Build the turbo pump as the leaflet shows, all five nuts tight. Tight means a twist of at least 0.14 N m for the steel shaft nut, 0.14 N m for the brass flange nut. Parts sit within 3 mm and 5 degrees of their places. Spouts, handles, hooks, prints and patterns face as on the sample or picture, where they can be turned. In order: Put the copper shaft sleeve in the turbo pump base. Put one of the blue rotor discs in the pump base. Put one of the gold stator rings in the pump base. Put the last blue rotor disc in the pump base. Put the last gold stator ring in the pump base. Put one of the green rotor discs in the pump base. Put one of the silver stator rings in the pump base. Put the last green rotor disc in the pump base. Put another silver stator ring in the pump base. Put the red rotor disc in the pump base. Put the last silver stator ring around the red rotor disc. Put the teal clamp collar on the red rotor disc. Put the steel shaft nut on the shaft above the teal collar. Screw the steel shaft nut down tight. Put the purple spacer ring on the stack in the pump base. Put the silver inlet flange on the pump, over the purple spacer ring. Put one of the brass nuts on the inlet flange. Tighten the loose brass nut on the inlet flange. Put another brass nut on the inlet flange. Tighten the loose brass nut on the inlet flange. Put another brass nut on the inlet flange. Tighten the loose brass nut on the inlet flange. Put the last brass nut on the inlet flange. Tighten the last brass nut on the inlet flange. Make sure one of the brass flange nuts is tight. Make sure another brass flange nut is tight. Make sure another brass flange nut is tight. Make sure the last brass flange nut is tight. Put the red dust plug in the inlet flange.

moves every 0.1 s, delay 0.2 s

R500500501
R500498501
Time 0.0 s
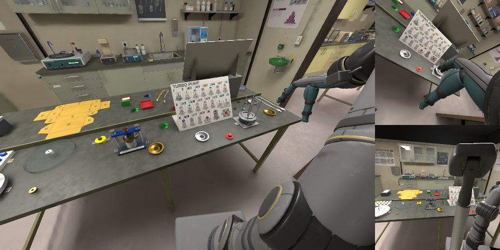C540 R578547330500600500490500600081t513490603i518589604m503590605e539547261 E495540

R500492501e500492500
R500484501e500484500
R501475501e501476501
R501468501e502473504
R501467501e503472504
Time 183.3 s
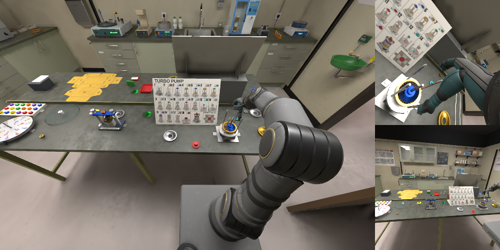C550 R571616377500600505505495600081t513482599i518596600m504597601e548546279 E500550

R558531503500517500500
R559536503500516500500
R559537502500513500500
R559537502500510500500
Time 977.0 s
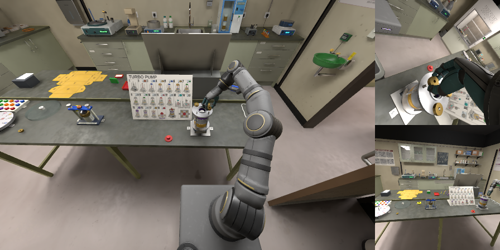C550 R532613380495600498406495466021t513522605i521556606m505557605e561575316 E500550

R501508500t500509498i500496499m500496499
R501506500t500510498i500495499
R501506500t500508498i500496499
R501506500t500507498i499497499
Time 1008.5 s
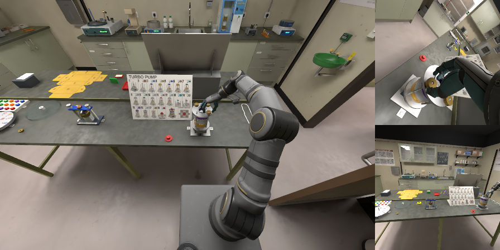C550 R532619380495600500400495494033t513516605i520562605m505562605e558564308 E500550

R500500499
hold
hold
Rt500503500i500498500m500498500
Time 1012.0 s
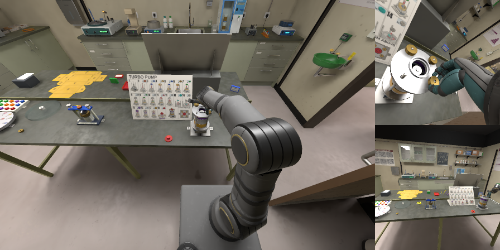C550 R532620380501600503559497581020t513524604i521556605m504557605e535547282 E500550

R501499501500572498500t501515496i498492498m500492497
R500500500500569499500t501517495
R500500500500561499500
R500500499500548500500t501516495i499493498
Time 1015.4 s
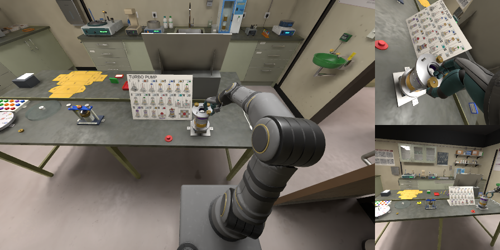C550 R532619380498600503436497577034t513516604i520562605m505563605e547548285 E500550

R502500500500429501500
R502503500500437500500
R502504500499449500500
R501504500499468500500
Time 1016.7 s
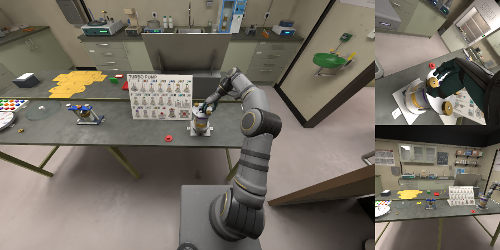C550 R532620380495600498405495469029t513518604i520560605m505560605e557571314 E500550

Rt500503499i500499499m500499499
Rt501509498i500497499m500497499
Rt501515495i499494498m500494497
Rt501515496
Rt501516496i499492499m500493498
R500499500500501500500i499492498
R500499500500504500500
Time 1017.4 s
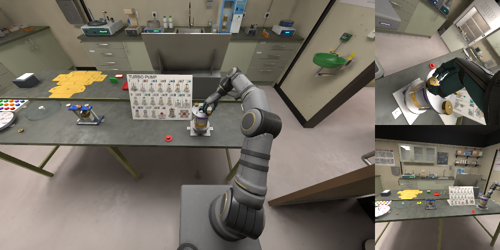C550 R532620380495600498405495469020t513523604i520556605m505556604e557571314 E500550

R500500500500506500500i499493498
R500500500501516500500
R500500500500528500500
R500499499500544500500
R500500500500557500500
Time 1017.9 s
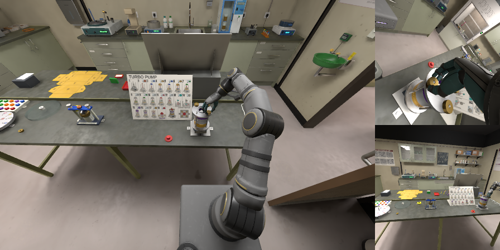C550 R532620380495600498403495475020t513523604i520555605m506556605e558569313 E500550

R500500499500565500500t502514496i499494499
R500500499500570500500m499494498
R500500499500570500500
R500501499500570499500t502512496i499495498m500495498
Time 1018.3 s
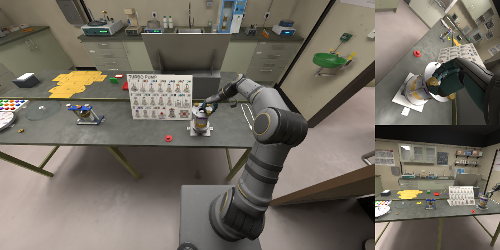C550 R532620380495600501405495531020t513522604i520555605m506555605e556556299 E500550

R500501499500564499500t501510497i499496498m500496498
R500500500501556499500t501509498
R500500500501548500500t502513497i499492498m500492498e477495484
R499500500501543500500t502514496i499491498m500491497
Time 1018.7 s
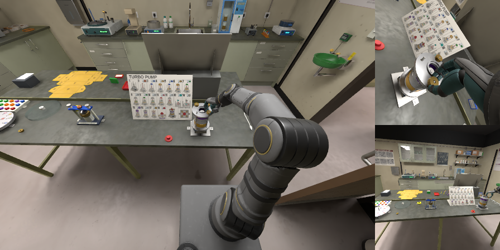C550 R532620380498600503456496590020t513524604i520556605m505557605e546547283 E500550

R499500500500543500500
R499500501500546499500e479502504
R500500501500549499500
R500500501500557498500
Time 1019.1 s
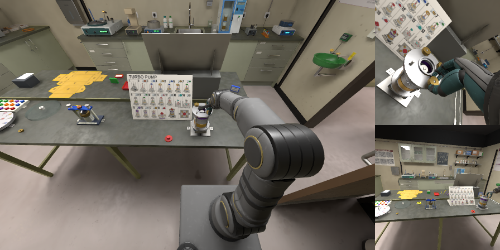C550 R532620380499600504507496600020t512524604i520556605m505557605e540546279 E500550

R501500501500564498500
R501500501500569497500
R500499501500571497500
R500500501500572498500
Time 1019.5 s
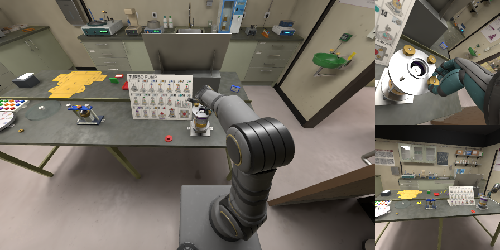C550 R532620380501600503563497577019t513524604i521556605m505556605e532548284 E500550

R500500501500570499500e467550554
R500500500500563499500
R500500500499551499500
R500500500499532500500
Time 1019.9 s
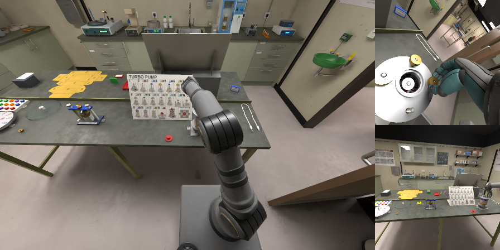C550 R532620380504600501600496507020t513523604i520555605m505555604e520559300 E500550

R500500500499516500500
hold
hold
hold
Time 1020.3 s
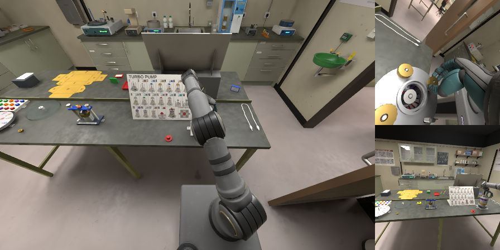C550 R532620380505600498592495462020t513523604i520555605m505555604e518572311 E500550

Rm500494498
R500500499500498500500t500507498i499496499m500497499
R500499500500497500500t500499500i500501500m500499500
R500499500500495500500m500501500
R501498500500491500500t500498500i500501500m500501500
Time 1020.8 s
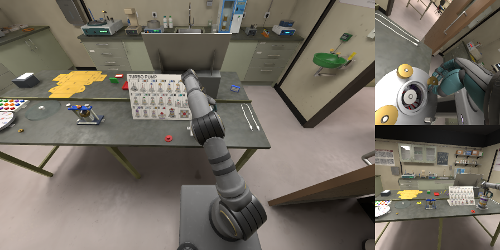C550 R532620380505600498592495461020t513523604i521556605m505556605e518572312 E500550

R501497500500480500500t500498500i500502500m500502500
R501496499500467500500t500496500i500503500m500503500
R501496499500451500500i500504500m500504499
R501498499500439500500t500497500m500503500
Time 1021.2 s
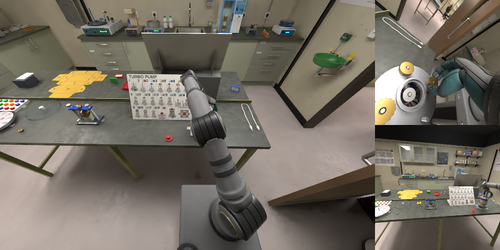C550 R532620380505600499597495474025t513521604i521558605m505558605e517569309 E500550

R501499499500432501500
R501500499500429501500t499498500i499501500
R500500499500429501500
R500500499500430500500m500501500
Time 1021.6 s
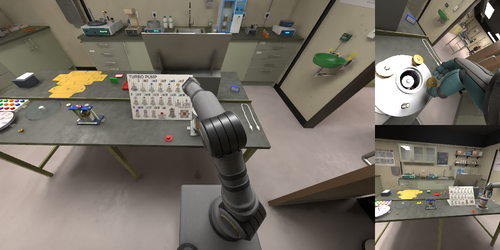C550 R532619380505600502591495540032t513517604i521562605m505562605e521555294 E500550

R500500499501437500500
R501500500501446501500
R501499501501453501500
R502499502500457500500e518498498
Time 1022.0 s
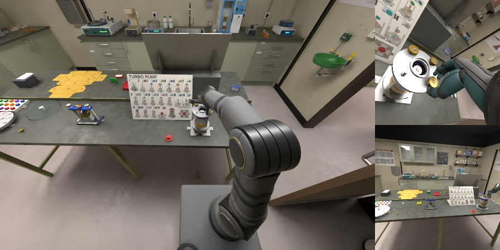C550 R532619380502600504537496593033t513516604i520562605m505562605e534547281 E500550

R503499502500458500500
R503499501500458500500
R502499501500454501500e519504515
R500499501501445501500
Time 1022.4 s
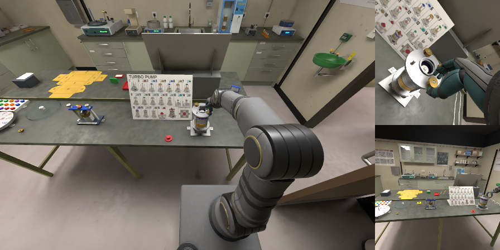C550 R532619380500600504488496599033t513516604i520562605m505563605e540546279 E500550

R500498502501436502500
R500498502501430502500e533523546
R500499502501428502500
R501500501500428501500
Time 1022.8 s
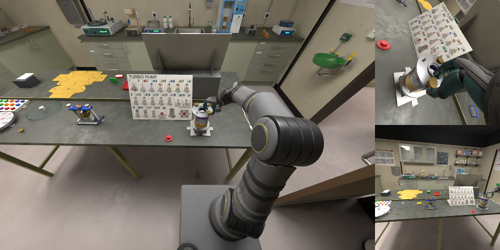C550 R532619380498600503433496574033t513516604i520562605m505563605e547548286 E500550

R502501501500431501500
R502503500499439500500
R502504500499452500500
R501503499499471500500
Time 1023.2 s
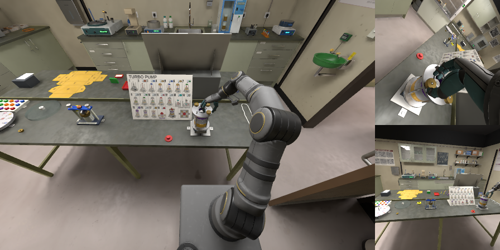C550 R532619380495600501400495502033t513516604i520562605m505563605e556559303 E500550

hold
R500500499500496500500
hold
hold
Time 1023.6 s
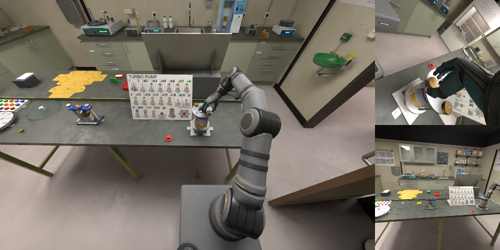C550 R532620380495600498405495469033t513516604i520562605m505563605e556570314 E500550

Rt500501500i500499500m500499500
Rt500504500i500495500m500496500
hold
Rt500504500i500495500m500496500
Rt500503500m500496500
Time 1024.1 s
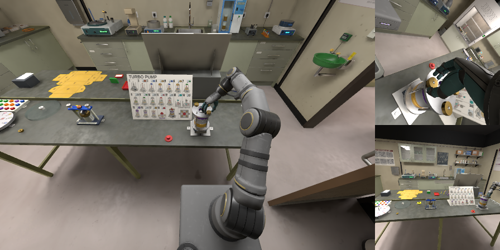C550 R532620380495600498405495468029t513518604i520559605m505560605e556570314 E500550

Rt500499500i501500500m501500500
Rt500504499i500498499m500499499
Rt501511498i499495499m500496499
Rt501516496i499492498m500493498
R500500500500501500500i499493498
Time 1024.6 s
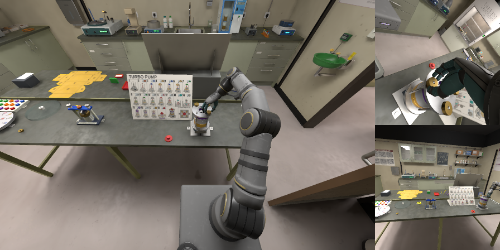C550 R532620380495600498405495468024t513520604i520556605m505557605e556570314 E500550

R500500500500502500500t501516496i499491498m500493498
R500500500500504500500
R500500500500507500500
R500500500500518500500
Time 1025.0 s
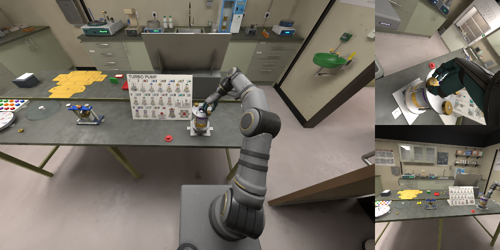C550 R532620380495600498405495469020t513522604i520555605m505555604e556570314 E500550

R500500500500531500500t502514496i499493498m500495498
R500500500500547500500t502512497i499494498m500496499
R500500500500559500500t502511498i499495499m500497499
R500500499500567500500t502510498
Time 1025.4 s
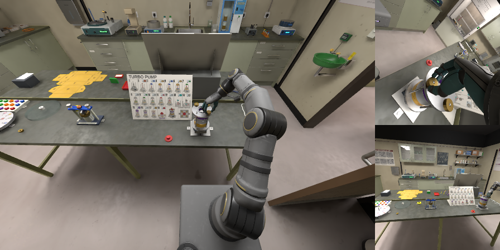C550 R532620380495600499401495486020t512522604i520554605m505555605e557566310 E500550

R500501499500570500500t502510498i499496499
R501501499500569500500t502508498i499497499m500498499
R501502499500568499500t503507498m500499499
R501502499500561499500t503506499i499497499
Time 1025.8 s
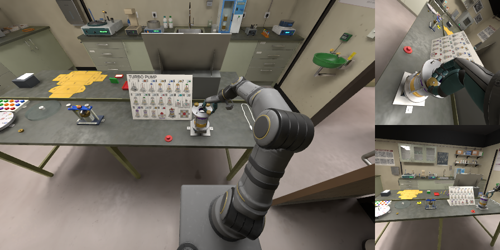C550 R532620380496600502416495553021t512521604i520554605m506555605e552552293 E500550

R500501499501553500500t503508499i499494499m499496499
R499501500501545500500t503512497i499491498m499492498e480495486
R499501500501542500500t503514496i498489497m499491497
R499501500500542499500e479500499
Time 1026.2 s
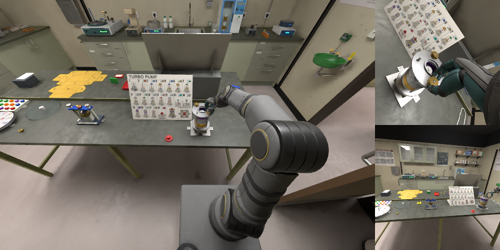C550 R532620380499600504472496596021t512523604i520556606m505557605e544546281 E500550

R499501501500544499500t502511497i498491498m500493498
R500501501500547499500t502509498i499492498m500494499
R500501501500554498500t502508498
R500501501500562498500t503507498i499493498m501495498e463515528
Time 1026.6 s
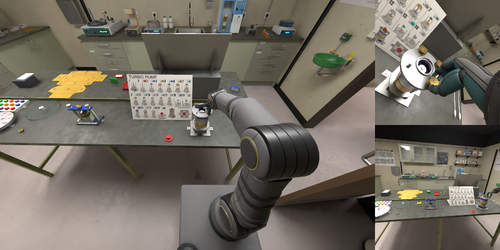C550 R532620380499600504520496598019t512524604i520556606m504556605e538546279 E500550

R500501501500569498500t502506498i499494498m501496498
R500500501500571498500t502505499m500498499
R500500501499572498500t501507498i499494498m500497499
R500501501499571498500t502513497i499492498m500495499
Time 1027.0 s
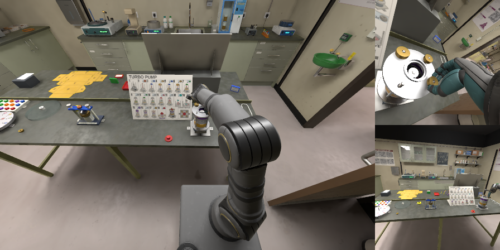C550 R532620380502600503576496565020t513523604i520556605m505555605e528550287 E500550

R499501500499564499500t502516496i499491498m500494498
R499501500499553499500t503517495i499490497m500493497
R500501500499534500500
R500501500t503513497i498491498m500494498
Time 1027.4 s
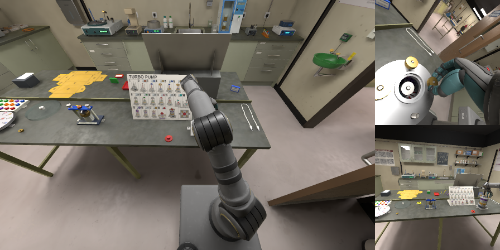C550 R532620380505600500599495490020t512522604i520555605m505555605e517564304 E500550

Rt503511497i498493498m500495498
Rt502510498m500496499
Rt502508498i499494498m500497499
Rt501507499i499494499
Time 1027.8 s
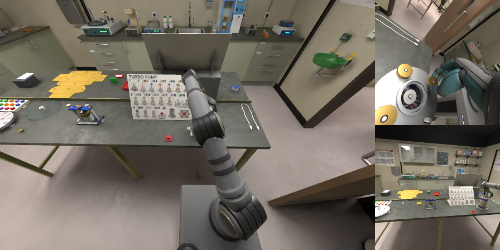C550 R532620380504600499592495461020t513523604i521555605m506555605e517572311 E500550

Rt501504499i499497499m500498499
Rt500501500i499500500m500499500
R500500500499496500500t500499500i500501500m500501500
R500499500499494499500t500499500i500501500m500502500
R500498500500485499500t500498500i500502500m500502500
R501497500500473500500t500497500i500503500m500503500
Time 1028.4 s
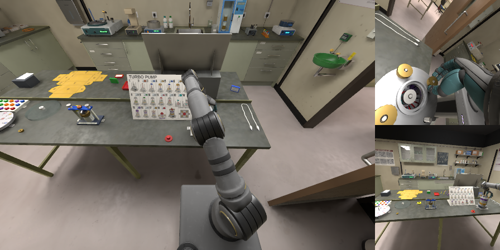C550 R532620380504600498592495462023t513521604i520557606m506556605e517572311 E500550

R501497500500458500500t500494500i500505500m500505500
R501497500500444500500t500496500m500505500
R501498499500435500500m500503500
R501499499500430500500
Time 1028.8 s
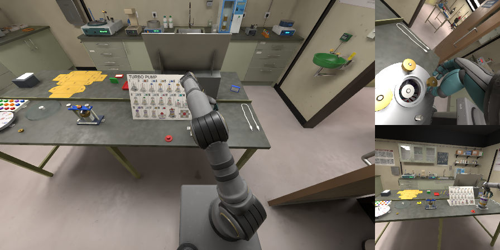C550 R532620380505600500600495493031t513518604i520561606m506561605e517565305 E500550

R500500499500428500500
R500501499500428500500
R500501499500433501500
R500500499500442501500
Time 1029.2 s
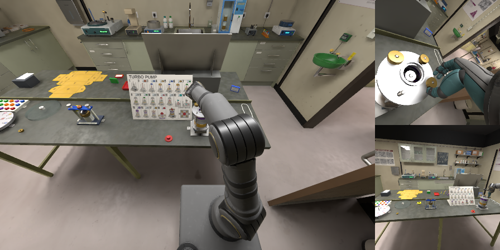C550 R532619380504600503575495566034t513516604i520563606m506563605e526551288 E500550

R501499500500451501500
R502499501501456500500i500499500
R503499501501458500500e518499500
R503499502501458500500
